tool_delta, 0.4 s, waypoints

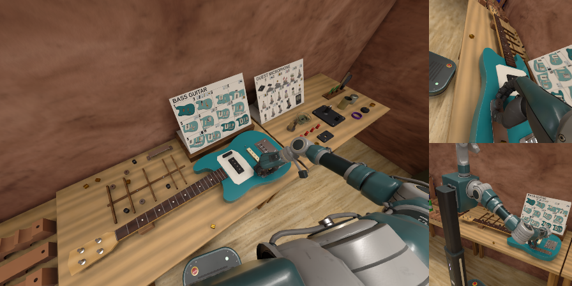R 236 697 348, 0 100 1, -100 0 2, 26, tips 15 26 124, 23 68 125, 6 67 125, -10 40 66, -21 39 59. Base. Head -17 53. Camera 770, 0 80 60, 100 0 0

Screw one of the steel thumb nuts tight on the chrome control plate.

R498501501500500409492t500504500i500496500m500496500r500500500l500500500 B500500500 E499500
